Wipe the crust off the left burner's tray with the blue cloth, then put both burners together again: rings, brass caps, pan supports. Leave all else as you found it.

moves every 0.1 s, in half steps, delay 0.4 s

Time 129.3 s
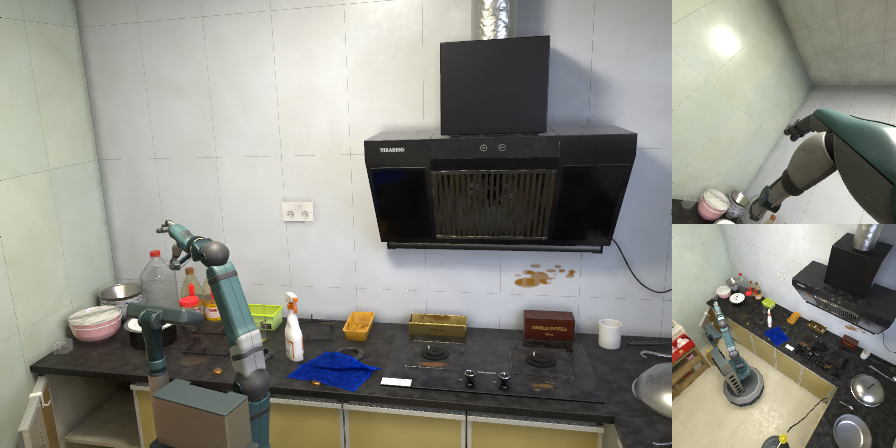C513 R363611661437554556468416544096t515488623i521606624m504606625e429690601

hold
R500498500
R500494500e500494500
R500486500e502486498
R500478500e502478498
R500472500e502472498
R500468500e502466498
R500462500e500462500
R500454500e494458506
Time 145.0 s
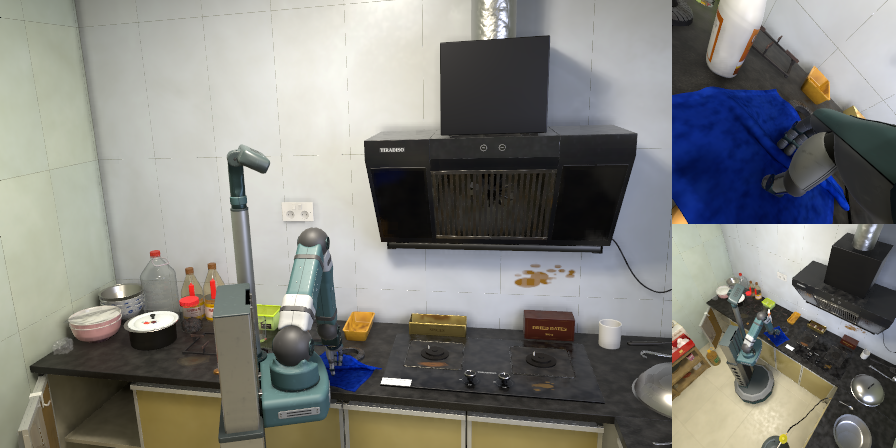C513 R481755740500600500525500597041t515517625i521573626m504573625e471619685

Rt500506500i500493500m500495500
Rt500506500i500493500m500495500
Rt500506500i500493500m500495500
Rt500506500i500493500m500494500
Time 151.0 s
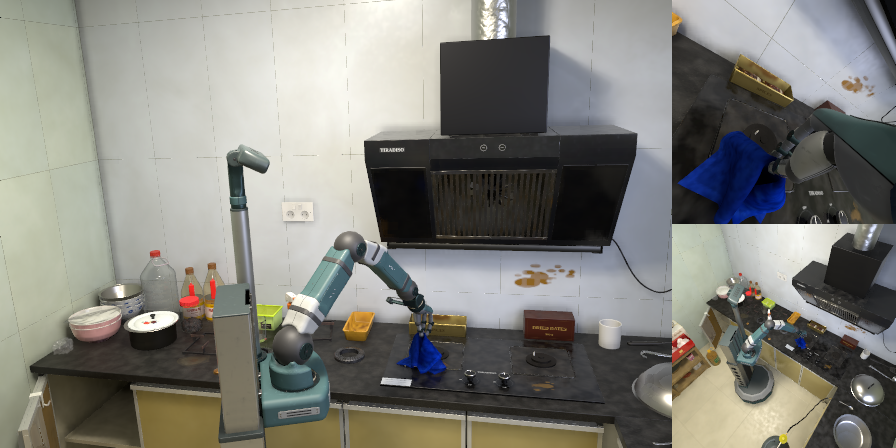C513 R564728744501600500568499573000t516536625i522551626m504550625e500620671

R500530500
hold
R498506498
hold
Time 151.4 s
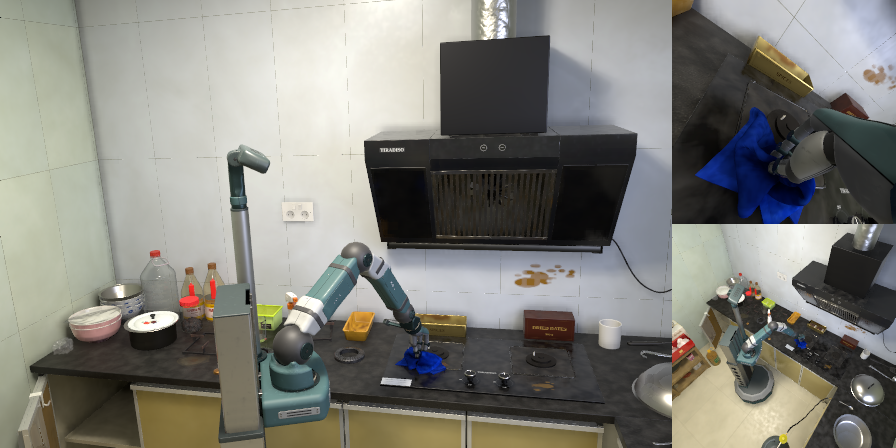C513 R561749745500600500567500574000t516536625i522551626m504550625e505631678

R502508498
R526512495498504502500
R553514491498508502500
R567516489500510502500
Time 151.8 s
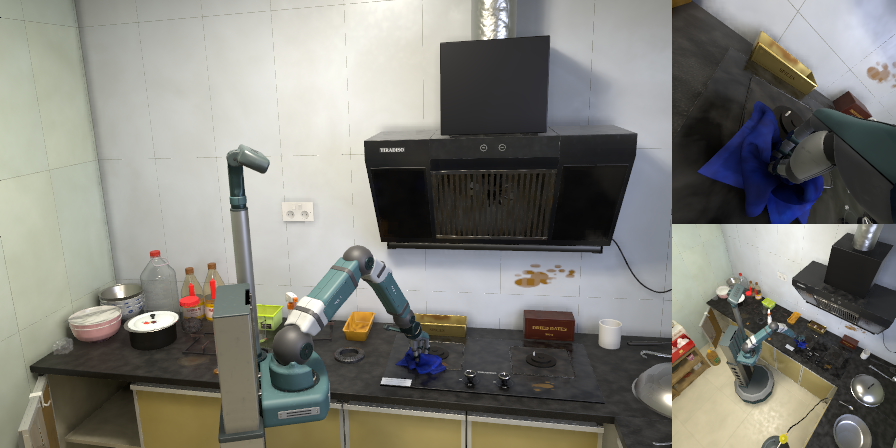C513 R561752745500600500567499574000t516536625i522550626m504549625e505633679

R567516487500510500500
R567518487498508500500
R567518487498508502500
R569518485500510502500
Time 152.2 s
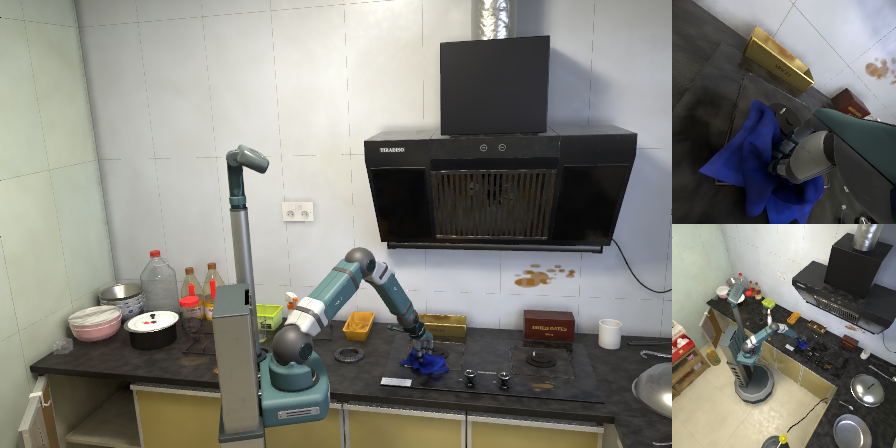C513 R567752745500600500569500572000t516536625i522550626m504549624e508635678

R559520487500508500500
R510520497498500500500
R458520506498494502500
R427520510498492502500
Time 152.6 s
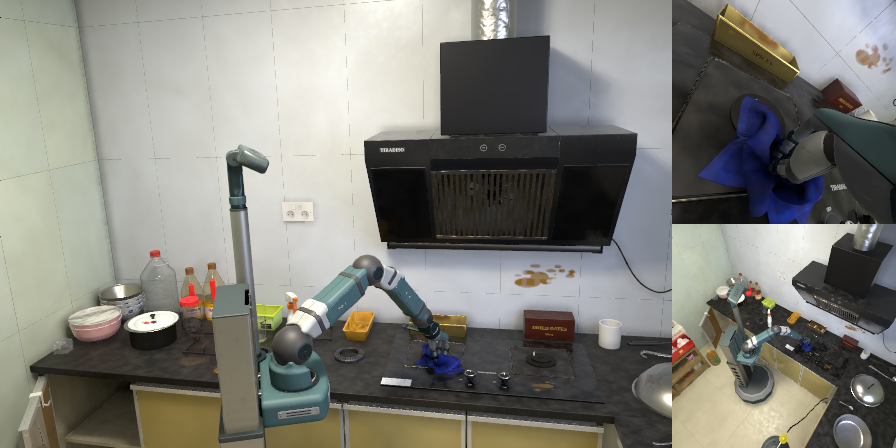C513 R580752743500600500574500568000t516536625i522550626m504549624e513642677

R419520512498490502500
R419522514498490502500
R419522514498490502500
R417522514498488504500
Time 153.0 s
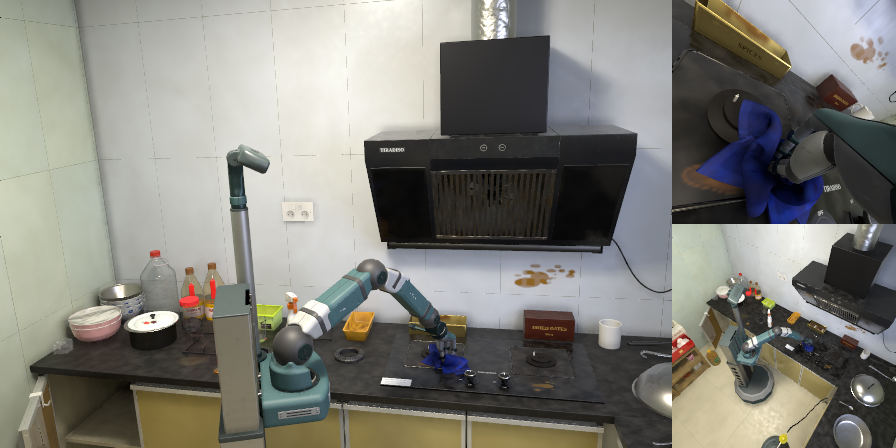C513 R584753743501600500574500567000t516536625i522550626m504549624e515643676

R425522512498490504500
R476522499498498504500
R531522484498508504500
R563522475498512502500
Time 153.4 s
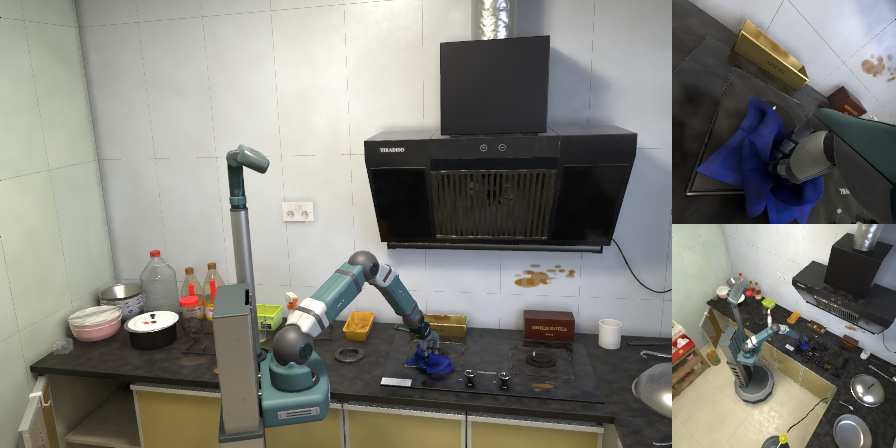C513 R569753746501600501569499572000t516536625i522550626m504549624e509637678

R572520472498512502500
R572520472498512502500
R574522472498512502500
R574520470498512502500
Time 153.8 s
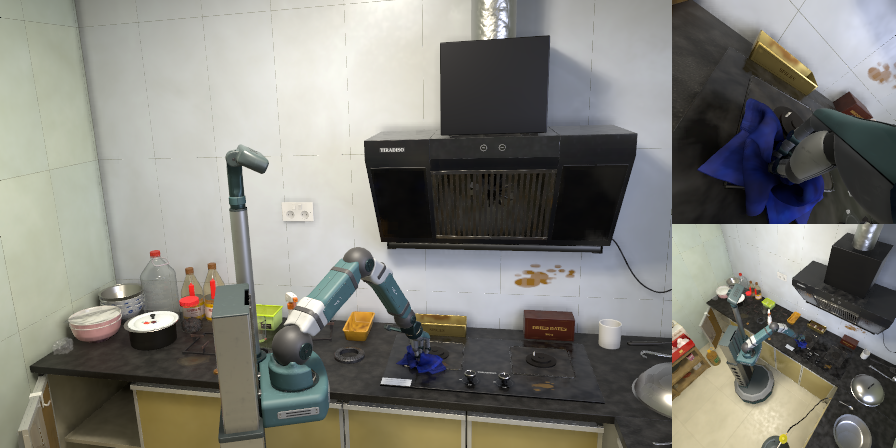C513 R564753746501600500568499573000t516536625i522550626m504548624e507635679

R564522471498510502500
R515522485500502500500
R458520502500496500500
R427522508498492502500
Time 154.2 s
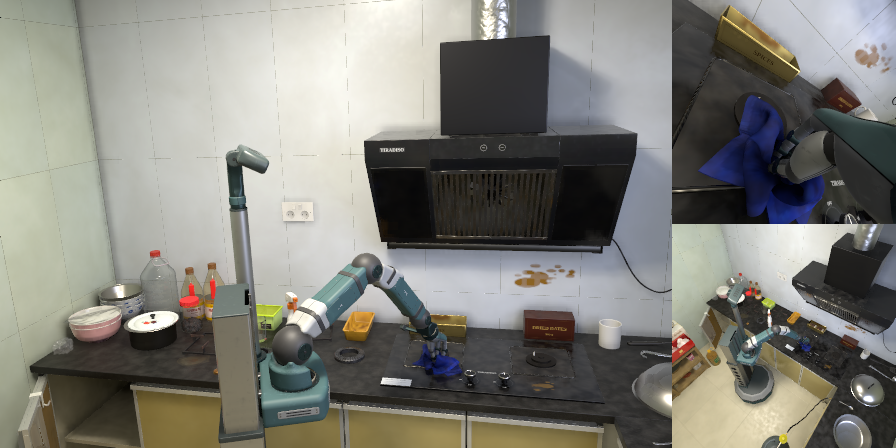C513 R579753741500600500574500567000t516536625i522550626m504548624e513640676

R419522512498490502500
R419522512498488502500
R419522514498488504500
R417522514498490504500
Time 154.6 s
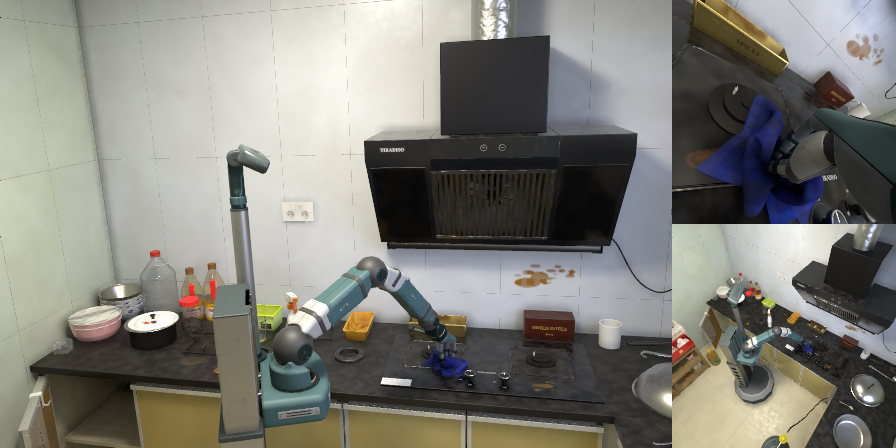C513 R583752739501600501576499566000t516536625i522550626m504549624e514641675

R427522512498490504500
R478522507498498504500
R534522500498506504500
R566522495498510502500
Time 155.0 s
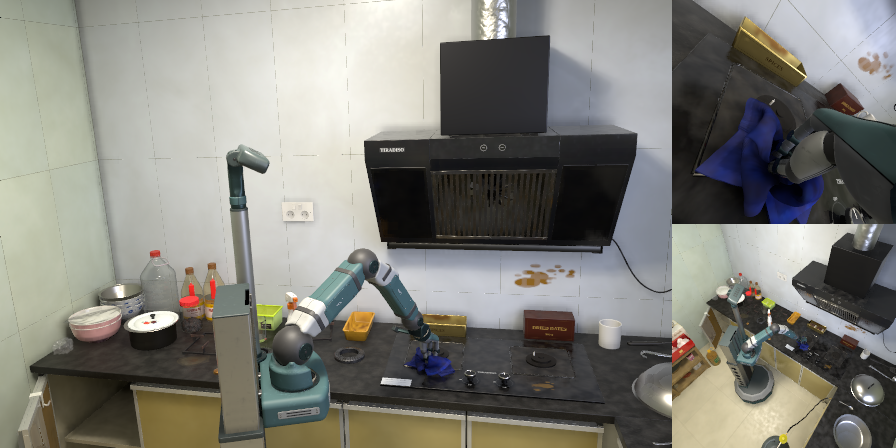C513 R568753742501600501570499571000t516536625i522550626m504548624e508635677

R577522492498510502500
R575520490498510502500
R577520490498510502500
R579520490500510502500
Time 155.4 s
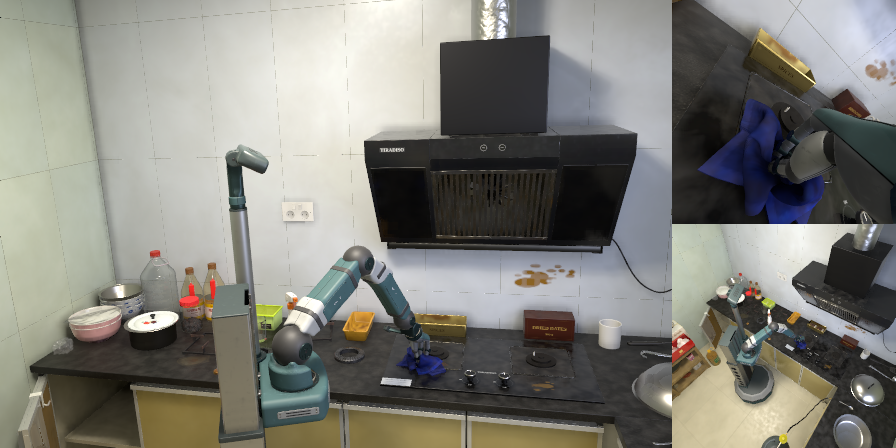C513 R563753744501600500569499573000t516536625i522550626m504548624e507634678

R569522491500508500500
R516522499500502500500
R460522506498494502500
R427522510498490502500
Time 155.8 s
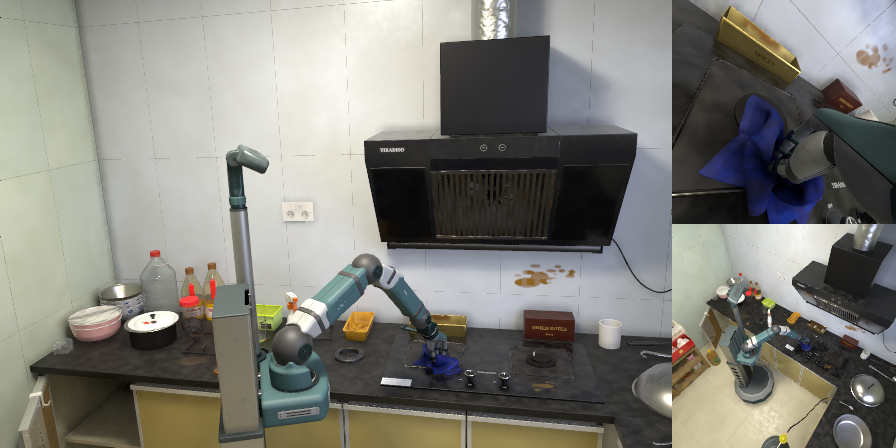C513 R579753743500600500573500568000t516536625i522550626m504548624e513641677

R419522512498490502500
R419522514498490502500
R419522514498490502500
R417522514498490504500
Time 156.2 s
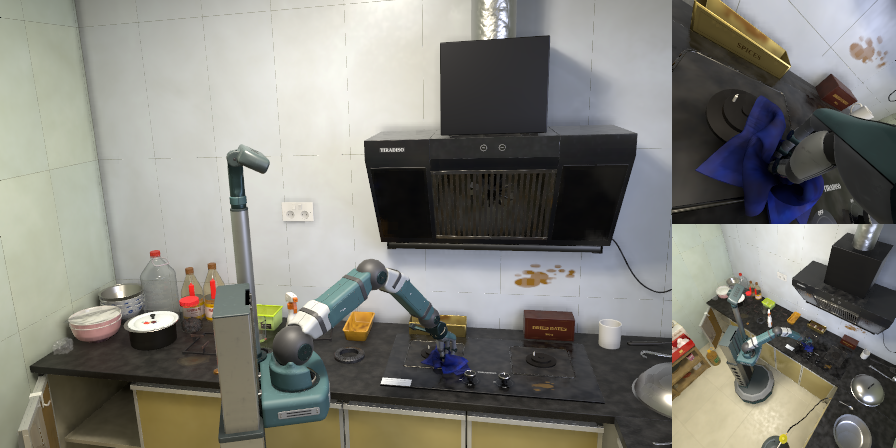C513 R584753743501600500575499567000t516536625i522550626m504548624e515643676

R427522512498490504500
R476522499498498504500
R531522484498506504500
R561522475498512502500
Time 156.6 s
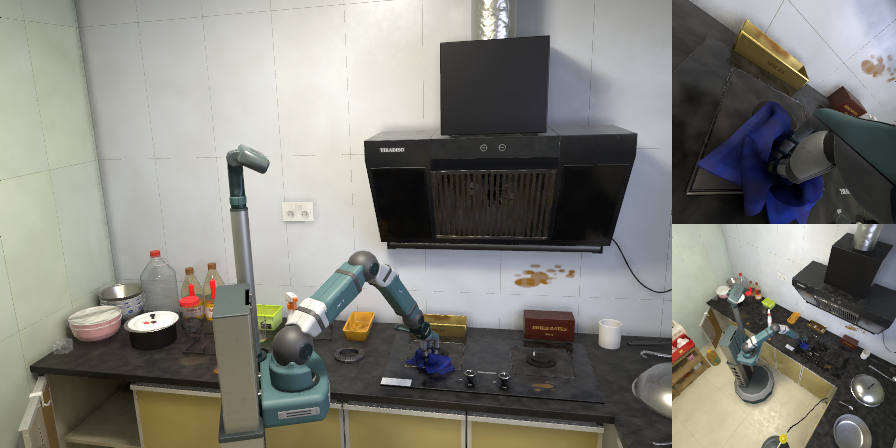C513 R569753746501600501569499572000t516536625i522550626m504548624e509637678

R572522472498512502500
R572522472498512502500
R574522472498512502500
R574520470498512502500
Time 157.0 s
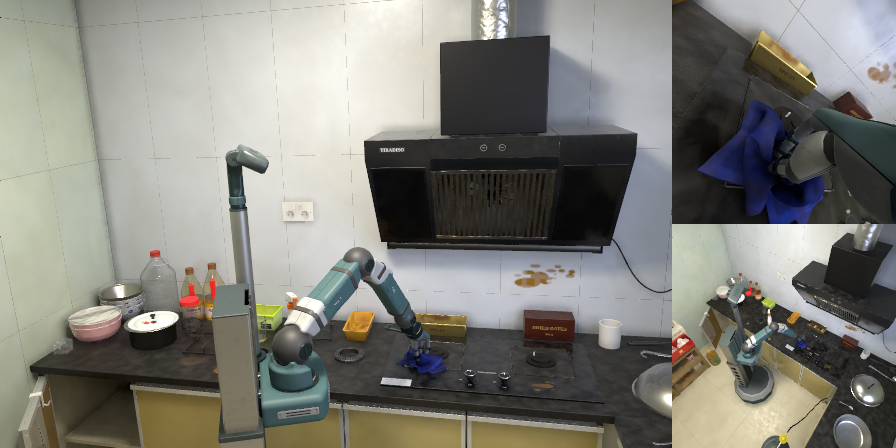C513 R564753746501600500568499573000t516536625i522550626m504548624e507635679

R564522471498510502500
R513522485500502502500
R458522502500496500500
R429522508498490502500
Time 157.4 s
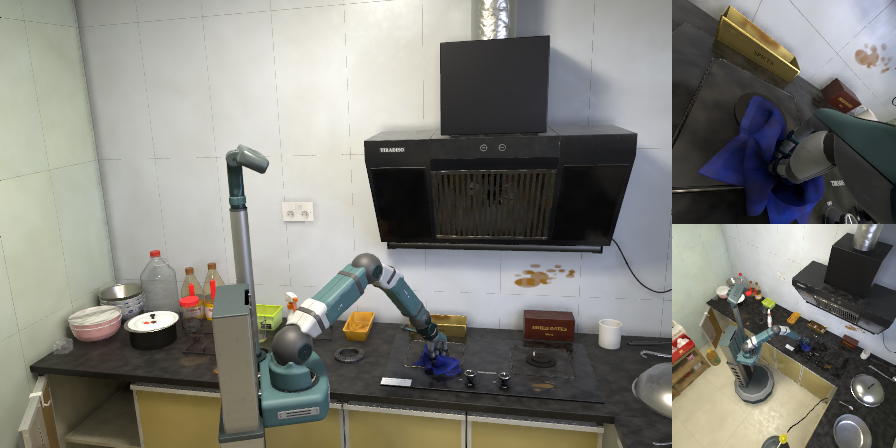C513 R579753741500600500574500567000t516536625i522550626m504548624e513640676

R421522512498490502500
R419522512498490502500
R417522514498488504500
R417522514498488504500
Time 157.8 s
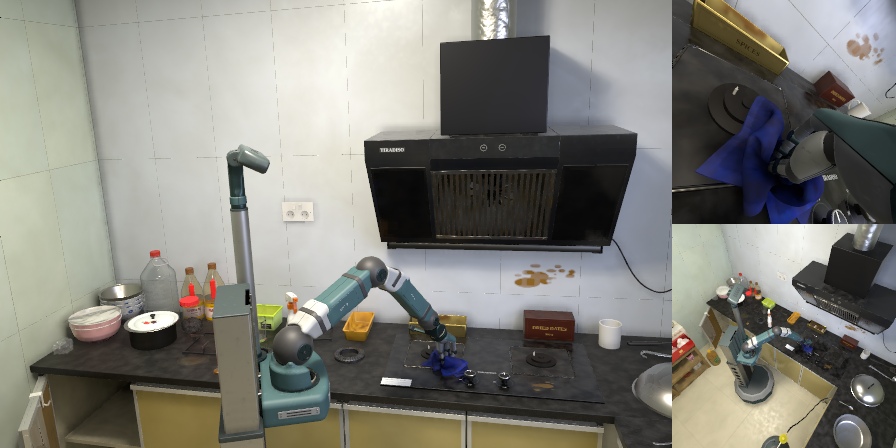C513 R583753739501600501576499565000t516536625i522550626m504548624e514641675

R423522514498490504500
R445522509498494504500
hold
hold
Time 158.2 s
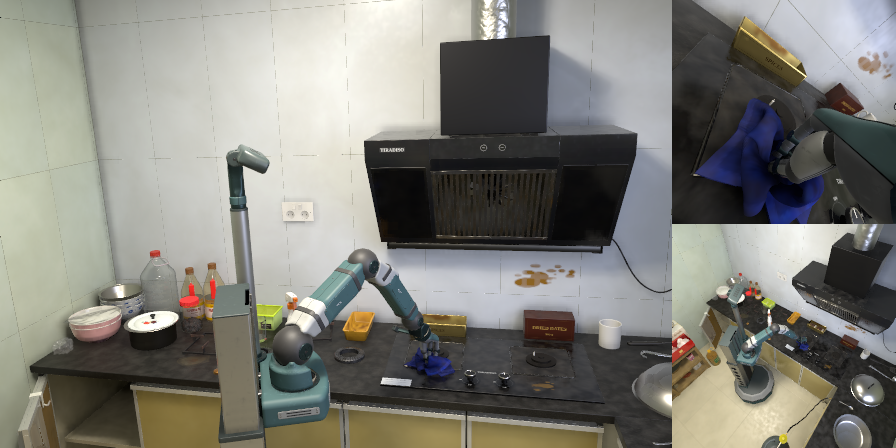C513 R568753742501600501570499571000t516536625i522550626m504548624e508635677

hold
R492516500
R492492498
R490462495
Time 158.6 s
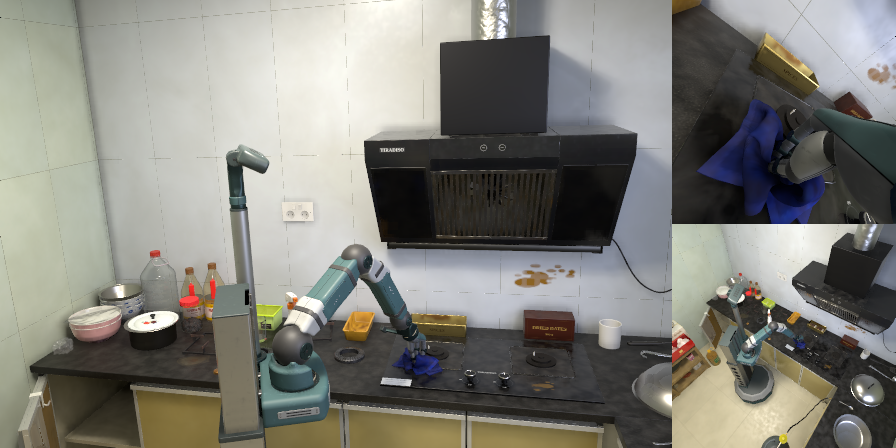C513 R558753744501600501567499575000t516536625i522550626m504548624e505632678

R481426483498500502500
R470404466
R453414444
R438434429
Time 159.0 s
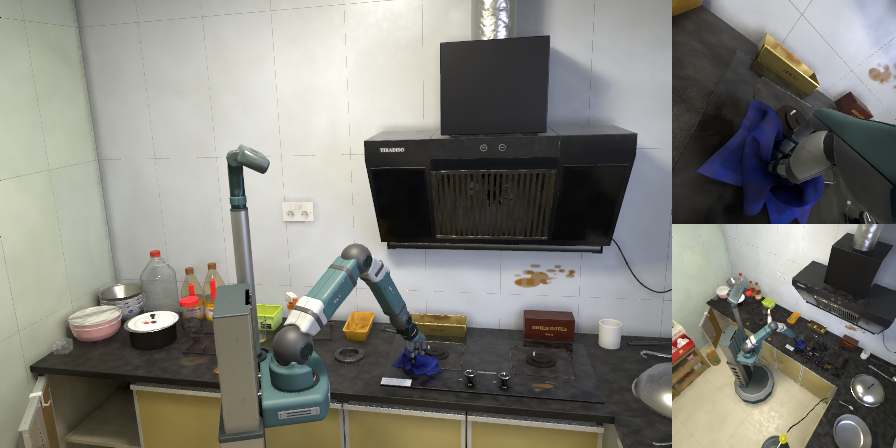C513 R557752744500600500566500575000t516536625i522551626m504548624e504631678

R432446420
R434454423
R443462435
R457472450
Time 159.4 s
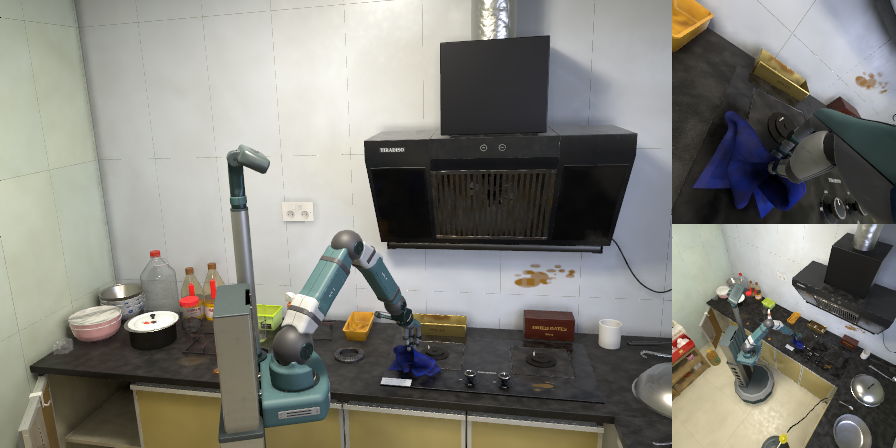C513 R551735737500600499566501575000t516536625i522551626m504548624e496616669

R475484473
hold
R500500500
hold
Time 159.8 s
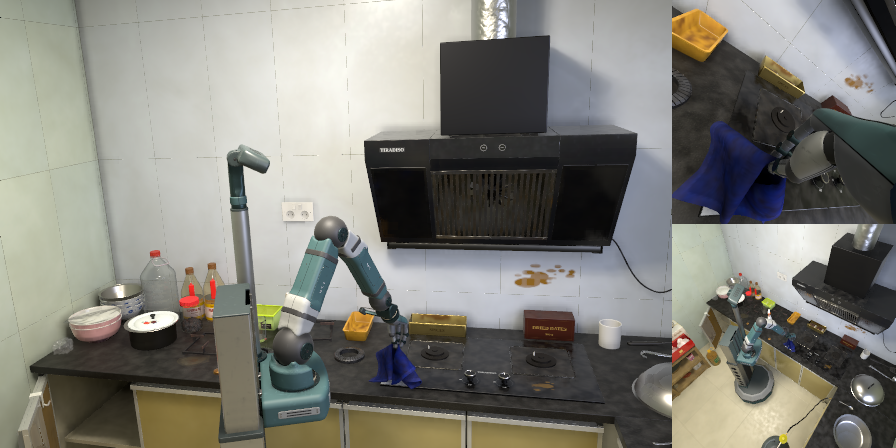C513 R538725721500600500567500575000t516536625i522551626m504548624e485603657

hold
hold
hold
hold
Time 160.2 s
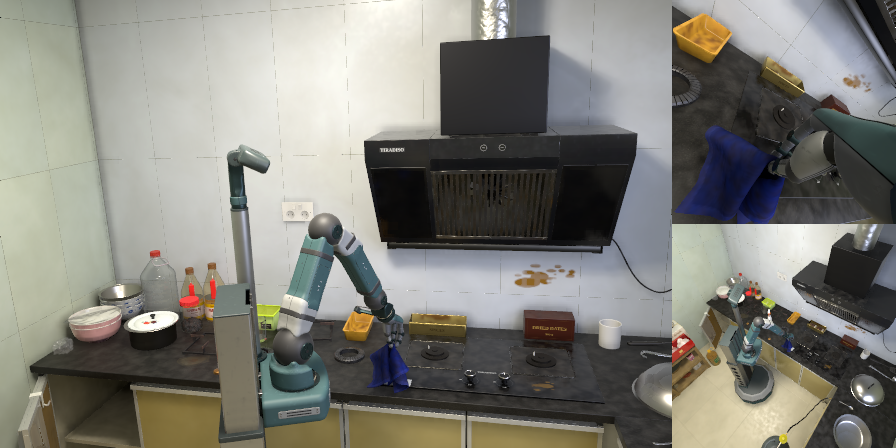C513 R534723718499600499567501575000t516536625i522551626m504548624e482601653

hold
hold
hold
hold
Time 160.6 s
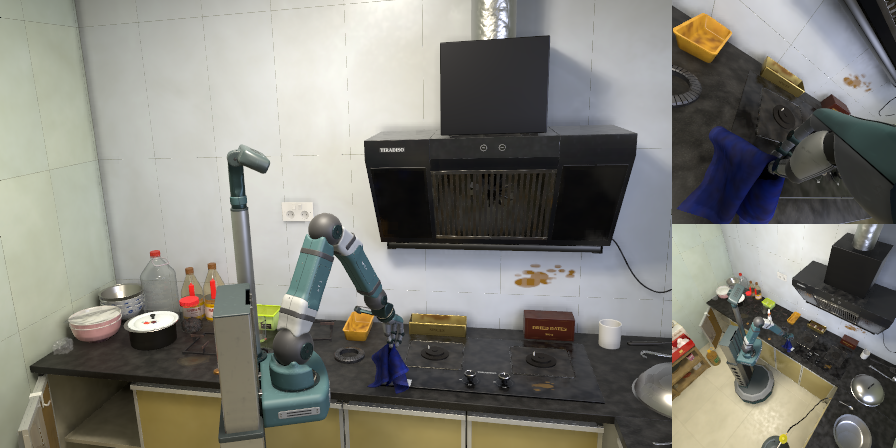C513 R534723718499600499567501575000t516536625i522551626m504548624e482601653

hold
hold
hold
R476488507500496500500
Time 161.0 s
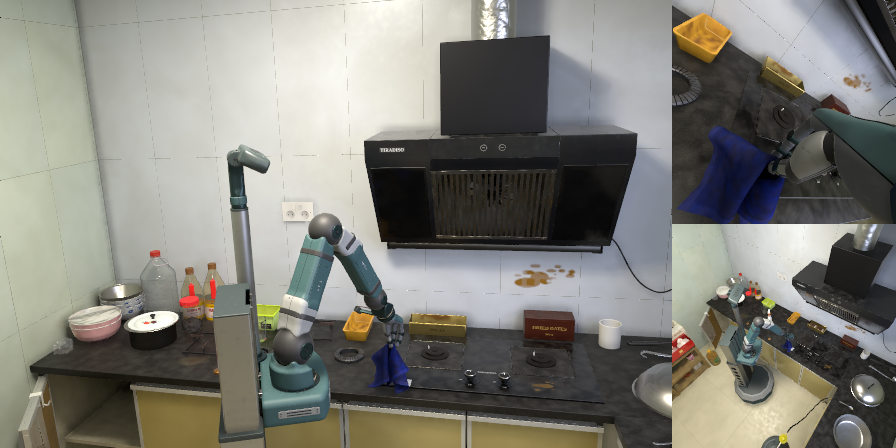C513 R534723718499600499567501575000t516536625i522551626m504548624e482601653

R447480515500490500500
R421480526500482500500
R406492531502478500500
R406526533502478500500
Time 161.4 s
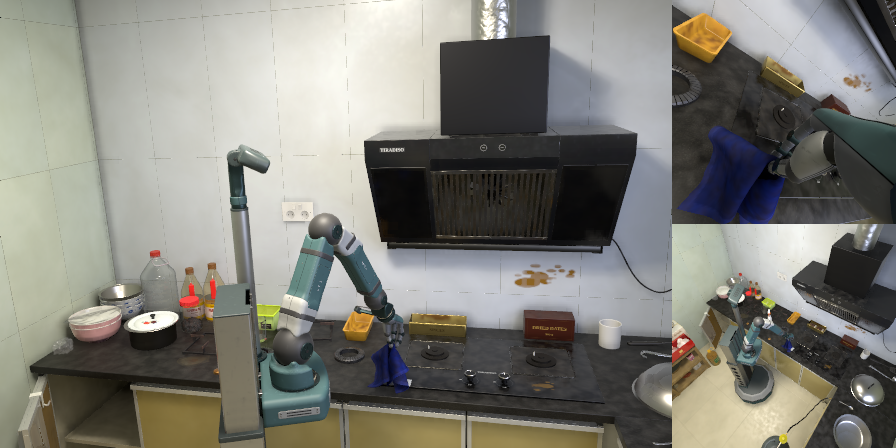C513 R534723718499600499566501575000t516536625i522551626m504548624e482601653

R412562530500478500500
R418584530500480500500
R420588528502480500500
R425584524502482500500
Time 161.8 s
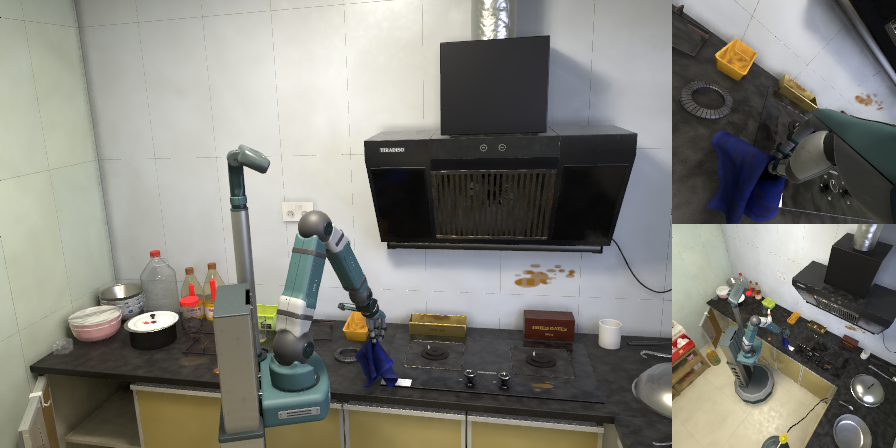C513 R517720723500600500556500583000t516536625i522551626m504548624e475598652

R433578521500484502500
R447564517500488502500
R459546514502490500500
R476526509502494500500
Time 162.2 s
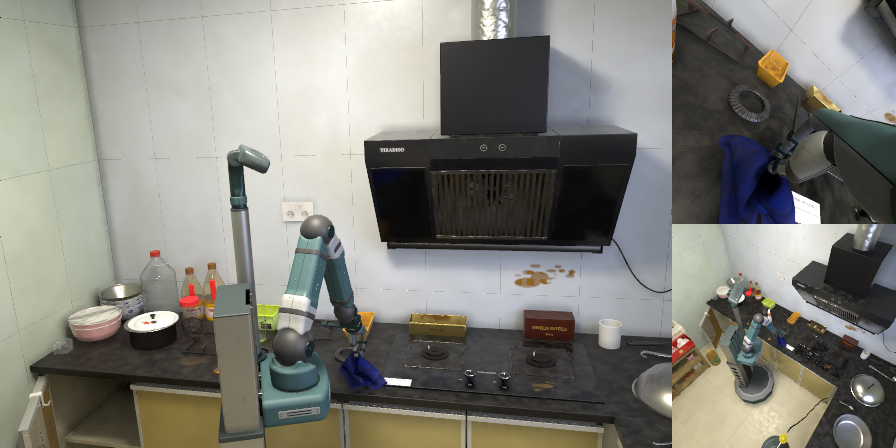C513 R501737728500600500542500591000t516536625i522551626m504548624e476604664

R490508503
hold
hold
Rt502530487i497482492
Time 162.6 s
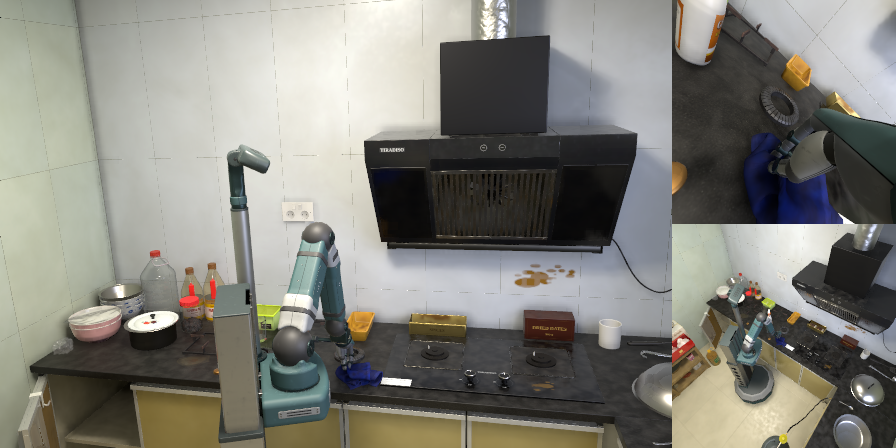C513 R491750732500600500534500594000t516536625i522551626m504548624e476613677

Rt501523492i498493497m500498498
Rt498491502i500526503m499522503
Rt497456498i501555496m499556500
Rt497436489i500570484m500573488
Rt500443485i499554480m501559482
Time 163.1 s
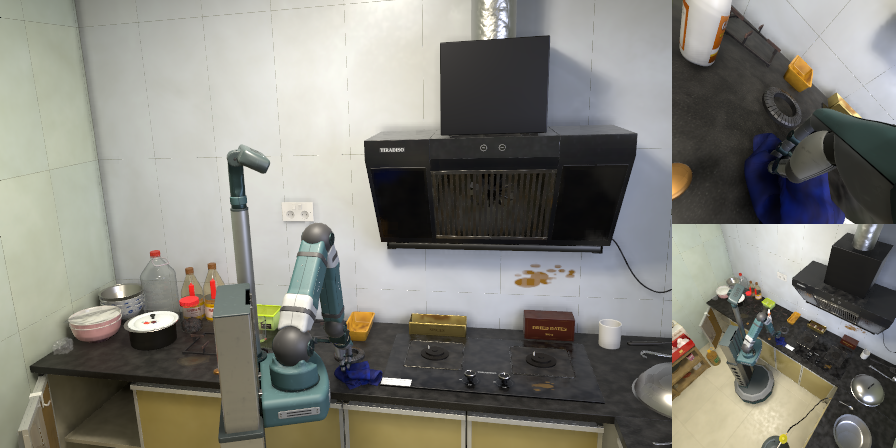C513 R490750732500600500534500594000t516536625i522551626m504548624e475613678

Rt500464483
Rt501482487i500511491
Rm500505496
hold
